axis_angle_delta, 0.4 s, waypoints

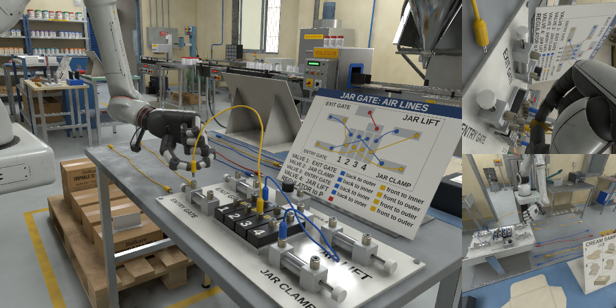R 479 -165 99, -31 -85 -42, 93 -36 4, 0, tips 25 51 155, 26 78 157, 10 64 88, -14 62 79, -32 60 71. Base. Camera -2 -849 390, 63 72 -29, 76 -65 2

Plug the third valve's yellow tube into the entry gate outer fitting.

position: 0.0 0.0 -1.2; rotation: -0.47 -0.68 0.55 0.2; thumb: 0.2 1.1 -0.6; index: 0.2 -1.0 -0.6; middle: 0.0 0.0 0.0; ring: -0.1 0.0 0.0; little: 0.0 0.0 0.0
base: 0.0 0.0 0.0
